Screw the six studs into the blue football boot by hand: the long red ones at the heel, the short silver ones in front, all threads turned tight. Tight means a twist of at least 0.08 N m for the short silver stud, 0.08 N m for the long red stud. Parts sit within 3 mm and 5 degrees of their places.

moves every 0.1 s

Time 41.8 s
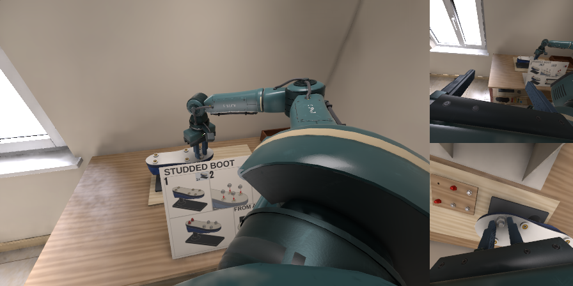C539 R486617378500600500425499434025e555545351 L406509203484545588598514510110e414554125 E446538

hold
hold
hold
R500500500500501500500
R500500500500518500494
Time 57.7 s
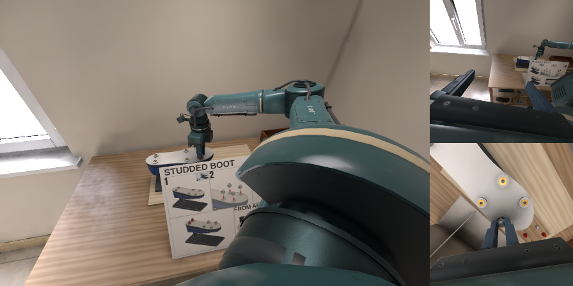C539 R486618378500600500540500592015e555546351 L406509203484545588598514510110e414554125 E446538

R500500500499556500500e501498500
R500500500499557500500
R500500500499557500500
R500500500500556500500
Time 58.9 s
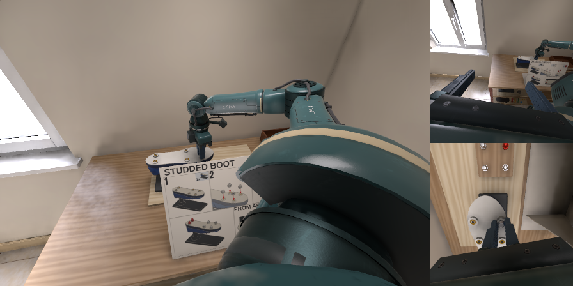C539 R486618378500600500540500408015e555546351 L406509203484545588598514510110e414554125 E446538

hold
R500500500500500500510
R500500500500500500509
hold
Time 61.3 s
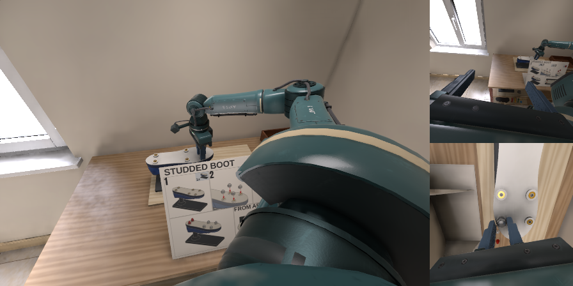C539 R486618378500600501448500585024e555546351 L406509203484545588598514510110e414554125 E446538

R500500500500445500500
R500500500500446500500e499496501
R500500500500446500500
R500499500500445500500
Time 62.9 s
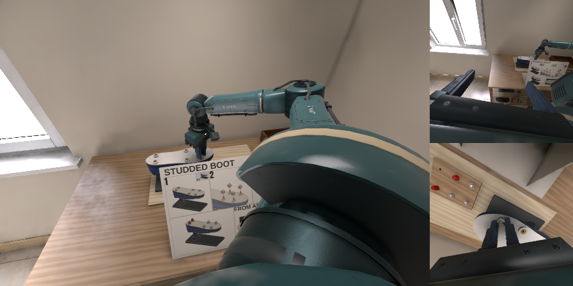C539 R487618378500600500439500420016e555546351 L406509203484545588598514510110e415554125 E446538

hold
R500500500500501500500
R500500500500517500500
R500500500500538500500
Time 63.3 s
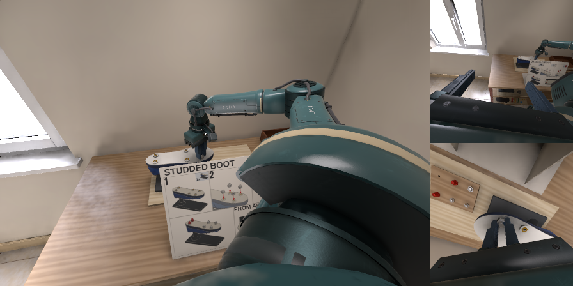C539 R487618378500600500427500432015e555546351 L406509203484545588598514510110e414554125 E446538

R500500500500550500500
R500500500499552500500e501498500
R500500500499552500500
R500500500500553500500
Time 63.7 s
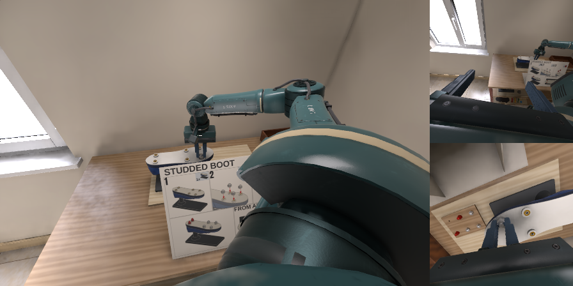C539 R486618378500600500400500503015e555546351 L406509203484545588598514510110e415554125 E446538

R500500500500553500500
R500500500499552500500
R501500500499553500500
R501500500500552500500e501498500
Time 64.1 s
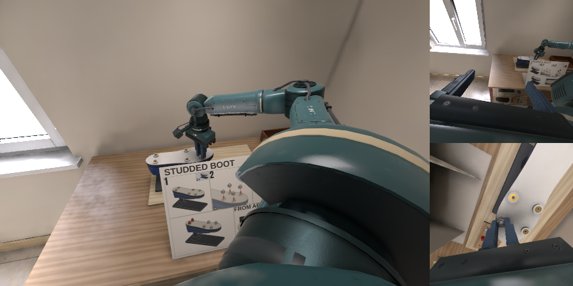C539 R486618378500600500431500572015e555546351 L406509203484545588598514510110e415554125 E446538

R501500500500553500500
R501500500499552500500
R501500500499552500500
R501500500500553500500
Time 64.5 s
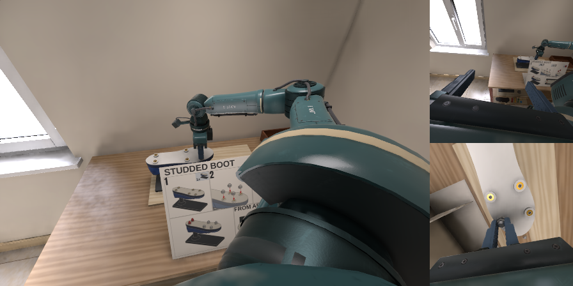C539 R486618378500600500501500600015e555546351 L406509203484545588598514510110e415554125 E446538

R501500500500553500500
R501500500499553500500
R501500500499553500500e499497501
R501500500499552500500
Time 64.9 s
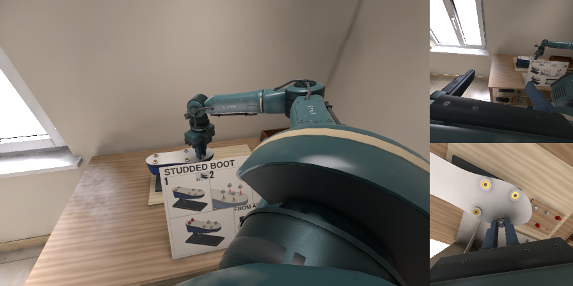C539 R486618378500600501572500569015e555546351 L406509203484545588598514510110e415554125 E446538

R501500499499552500500
R501500499499552500500
R501500499499553500500
R501500499499552500500
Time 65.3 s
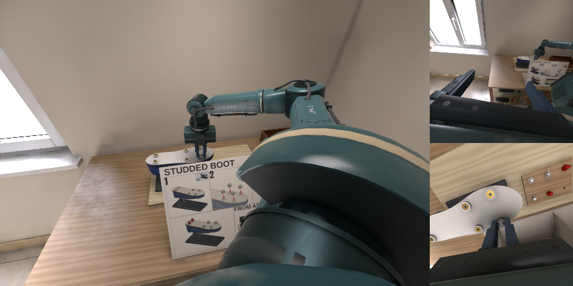C539 R487618378500600501600500499015e555546351 L406509203484545588598514510110e415554125 E446538

R500500499499553500500
R500500499499551500500
R500500499499544500500
R500500499499535500500
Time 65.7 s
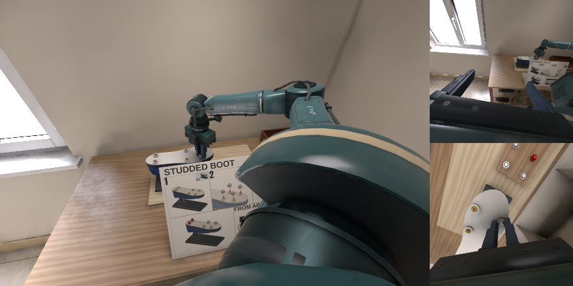C539 R487618378500600501576500435015e555546351 L406509203484545588598514510110e415554125 E446538

R500500499499525500500e499496501
R500500499499518500500
R500500499499513500500
R500500499499510500500
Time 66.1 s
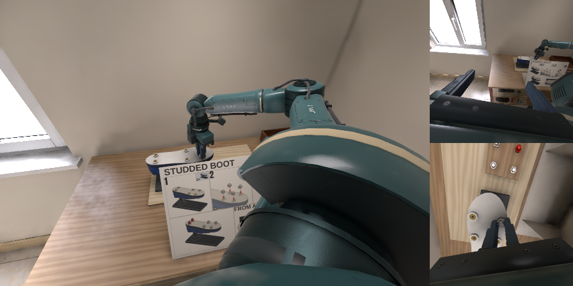C539 R487618378500600500558500418015e554545351 L406509203484545588598514510110e414554125 E446538

hold
hold
R500500500500501500513
hold
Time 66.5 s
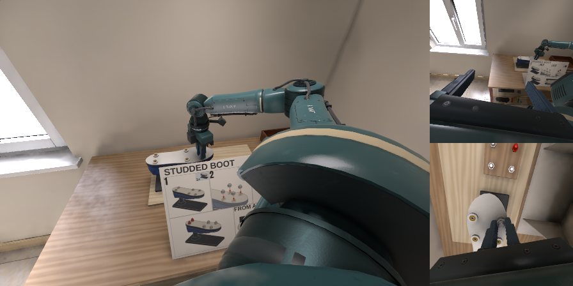C539 R487618378500600500555500416022e554545351 L406509203484545588598514510110e414554125 E446538

hold
hold
R500499500
R501488500500497500500
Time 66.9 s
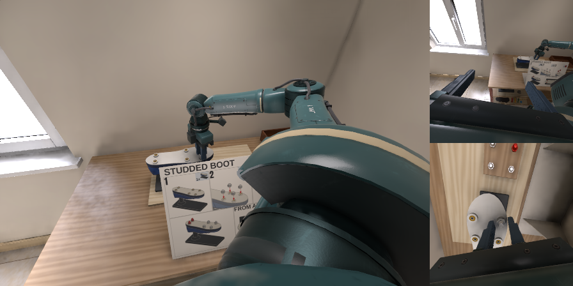C539 R487618378500600500555500416028e554545351 L406509203484545588598514510110e414554125 E446538

R503475501500494500500
R517476509500486500500
R536487518500477500500
R547496524500472500500
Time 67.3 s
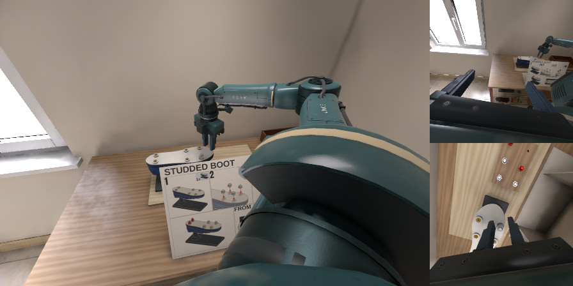C539 R497610383500600500574500433028e561543349 L406509203484545588598514510110e415554125 E446538

R550500525500470500500
R550501525500469500500
R550503525501470500500
R544514522501470500500
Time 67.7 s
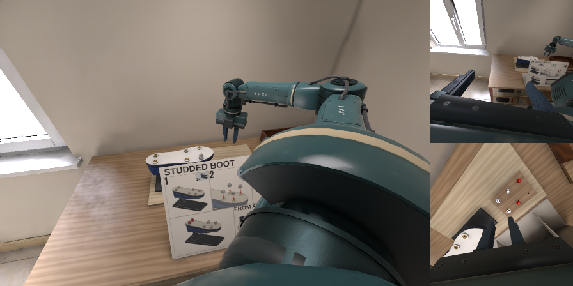C539 R518611394500600500596500472028e571542343 L406509203484545588598514510110e414554125 E446538

R539528520501469500500
R525542513500470500500
R512550507501471500500
R503553503501479500500
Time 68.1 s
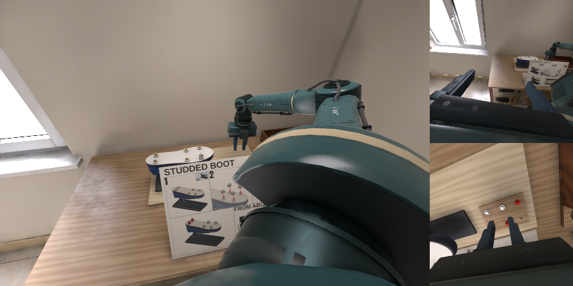C539 R528629399500600500599500514028e570543344 L406509203484545588598514510110e414554125 E446538

R500552501501490500500
R499542500500497500500
R500529500
R500516500
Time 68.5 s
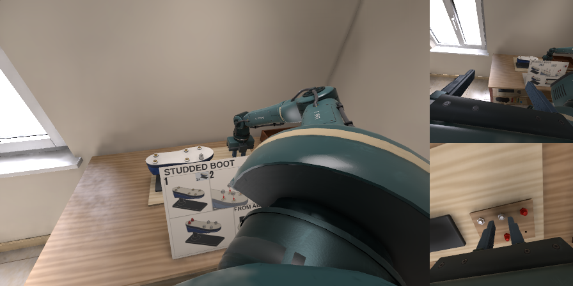C539 R528645399500600499598500520028e563548347 L406509203484545588598514510110e415554125 E446538

hold
hold
hold
hold
R500506500
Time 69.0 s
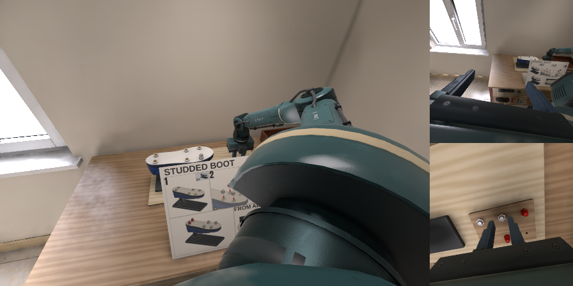C539 R528646399500600500598500520028e563549347 L406509203484545588598514510110e414554125 E446538

R501511501
R501514500
R500512500
R499509500e494501502
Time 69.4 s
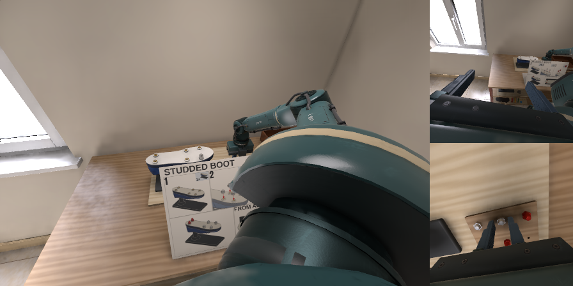C539 R528651399500600500598500520028e560551348 L406509203484545588598514510110e414554125 E446538

R500505500
R499502500
hold
hold
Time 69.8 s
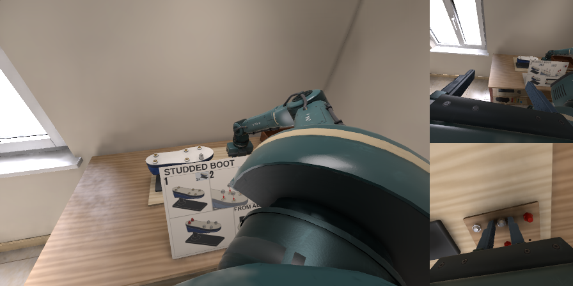C539 R528652399500600500598500519028e559551349 L406509203484545588598514510110e414554125 E446538

hold
R500500501500500500472
hold
R500500500
hold
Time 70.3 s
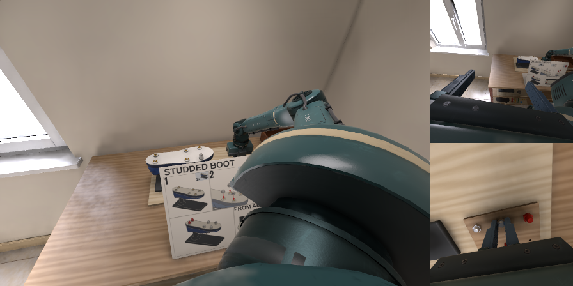C539 R528652399500600500598500520015e559551349 L406509203484545588598514510110e414554125 E446538

hold
hold
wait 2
R500489500
R500476500
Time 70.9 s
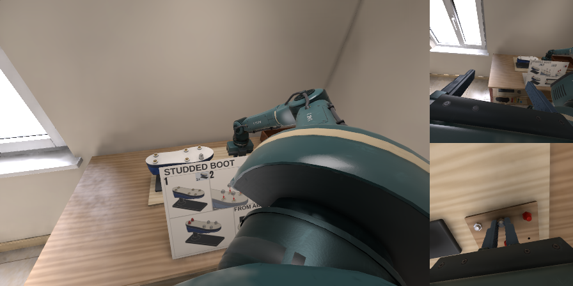C539 R528649399500600500598500520015e560550348 L406509203484545588598514510110e415554125 E446538

R501462500
R501453499500497500500
R501451499500485500500
R500454500500471499500
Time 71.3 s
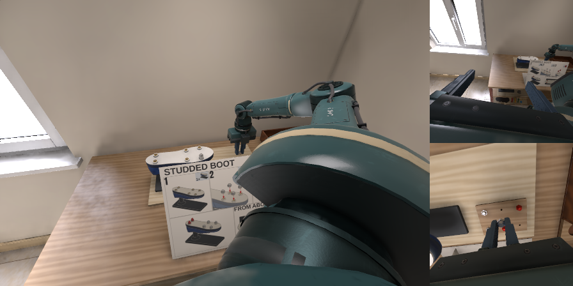C539 R528630399500600500594500534015e569544345 L406509203484545588598514510110e414554125 E446538

R498457500500459499500
R495460499500451500500
R489465498500448500500
R480469498500447500500
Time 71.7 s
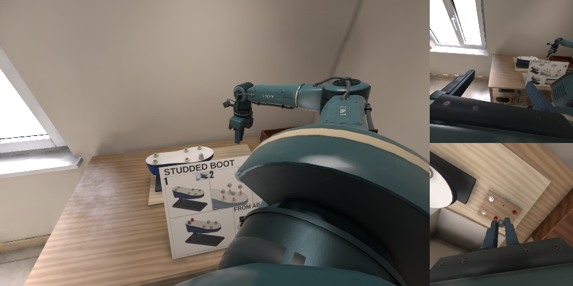C539 R524613399500600500548500588015e572542342 L406509203484545588598514510110e414554125 E446538

R470478497500447500500
R464488496500447500500
R462495495501448500500
R461498496501447500500e477502513
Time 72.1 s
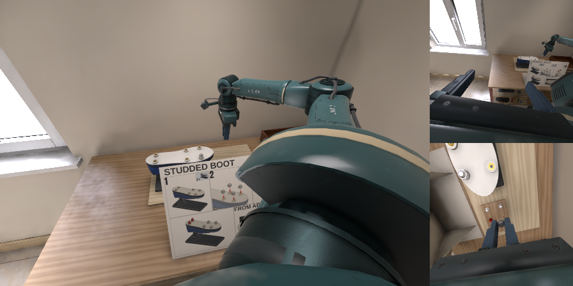C539 R509609397500600500472499596015e566543346 L406509203484545588598514510110e414554125 E446538

R461500496500448500500e476500513
R461500496500449500500
R460500495501448501500
R462500495501449501500
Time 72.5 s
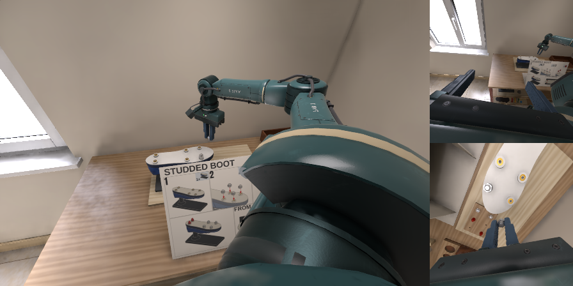C539 R494608395500600500418500557015e555544351 L406509203484545588598514510110e415554125 E446538

R468500496500457500500
R476500497500468500500
R486500499500482500500
hold
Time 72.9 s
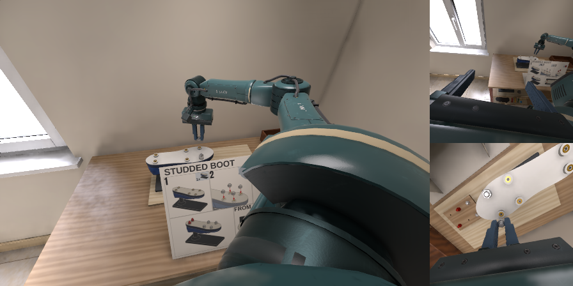C539 R484609394500600500401500511015e546545353 L406509203484545588598514510110e415554125 E446538

R500500500
hold
hold
R500508499
R500515499
